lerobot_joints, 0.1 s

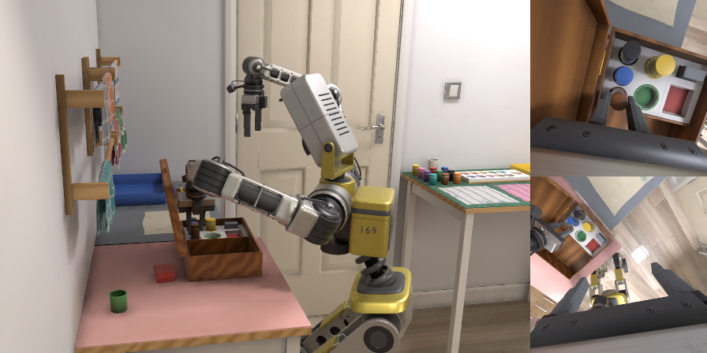R joints 163 28 -129 79 -32 109 -141, 357 -189 377, 0 0 -100, 0 -100 0, 110. L joints 117 22 -112 92 -66 62 4, 480 19 92, 14 -24 -96, -86 -50 0, 27. Torso joints 248. Base. Camera -197 1631 716, 26 -93 -25, -96 -27 2
{"right_j1.pos": 162.9, "right_j2.pos": 27.9, "right_j3.pos": -128.5, "right_j4.pos": 79.2, "right_j5.pos": -32.5, "right_j6.pos": 108.8, "right_j7.pos": -141.4, "right_grip.pos": 100, "left_j1.pos": 116.7, "left_j2.pos": 21.5, "left_j3.pos": -112.2, "left_j4.pos": 92.3, "left_j5.pos": -66.4, "left_j6.pos": 62.2, "left_j7.pos": 3.9, "left_grip.pos": 25, "t1.pos": 248.1, "forward.pos": 0.0, "left.pos": 0.0, "turn_left.pos": 0.0}

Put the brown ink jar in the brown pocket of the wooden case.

{"right_j1.pos": 163.0, "right_j2.pos": 27.9, "right_j3.pos": -128.5, "right_j4.pos": 79.2, "right_j5.pos": -32.5, "right_j6.pos": 108.8, "right_j7.pos": -141.4, "right_grip.pos": 100, "left_j1.pos": 116.2, "left_j2.pos": 21.5, "left_j3.pos": -112.5, "left_j4.pos": 92.6, "left_j5.pos": -66.9, "left_j6.pos": 61.6, "left_j7.pos": 4.2, "left_grip.pos": 21, "t1.pos": 248.1, "forward.pos": -0.1, "left.pos": 0.0, "turn_left.pos": 0.0}
